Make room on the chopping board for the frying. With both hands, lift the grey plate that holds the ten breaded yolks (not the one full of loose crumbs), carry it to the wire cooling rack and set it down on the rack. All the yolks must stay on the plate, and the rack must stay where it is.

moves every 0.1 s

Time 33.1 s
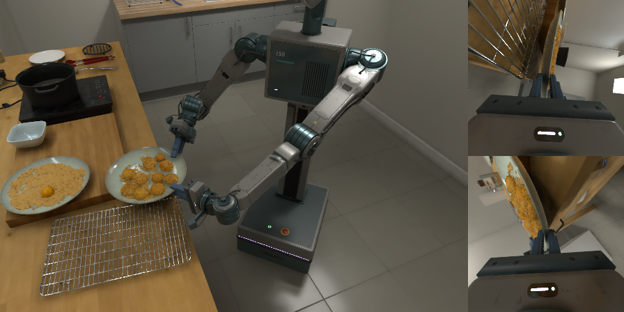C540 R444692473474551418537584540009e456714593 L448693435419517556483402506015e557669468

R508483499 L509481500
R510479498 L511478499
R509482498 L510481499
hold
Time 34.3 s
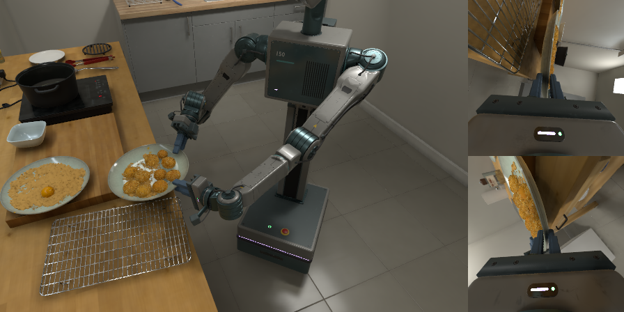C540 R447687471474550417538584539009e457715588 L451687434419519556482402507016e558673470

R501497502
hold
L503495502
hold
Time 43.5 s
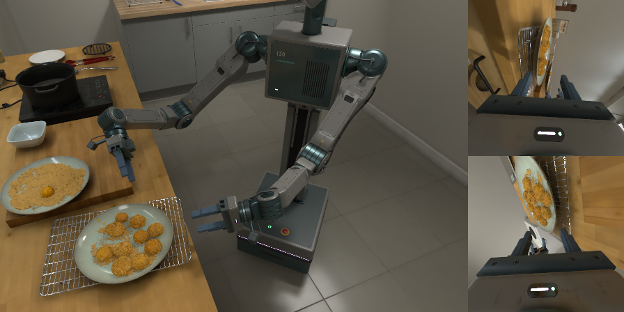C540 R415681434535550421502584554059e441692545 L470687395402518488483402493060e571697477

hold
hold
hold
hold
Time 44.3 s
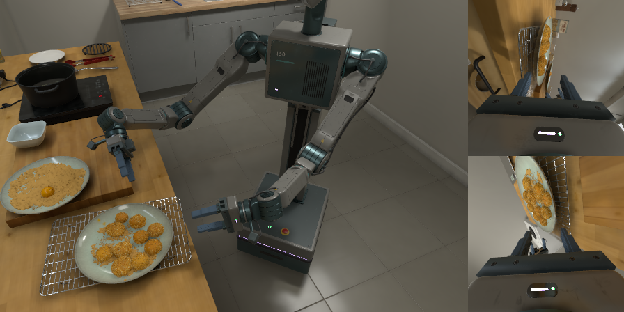C540 R415681434535550421502584554059e441692545 L470687395402518488483402493060e571697477

hold
hold
hold
hold
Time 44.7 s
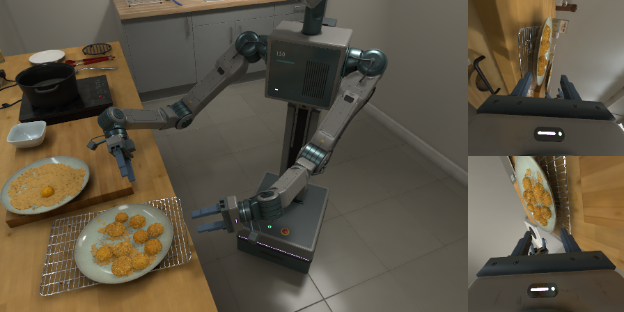C540 R415681434535550421502584554059e441692545 L470687395402518488483402493060e571697477

hold
hold
hold
hold
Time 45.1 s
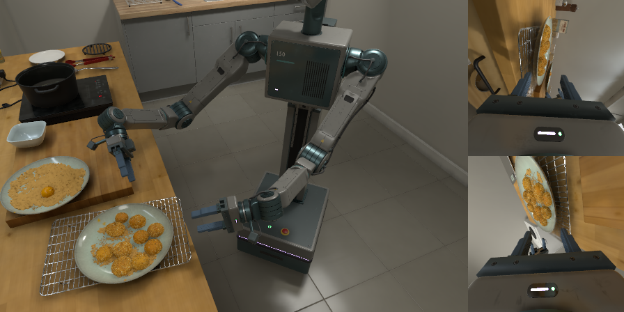C540 R415681434535550421502584554059e441692545 L470687395402518488483402493060e571697477

hold
hold
hold
hold
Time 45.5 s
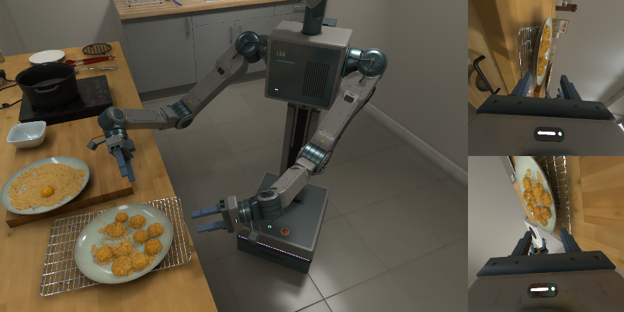C540 R415681434535550421502584554059e441692545 L470687395402518488483402493060e571697477

done
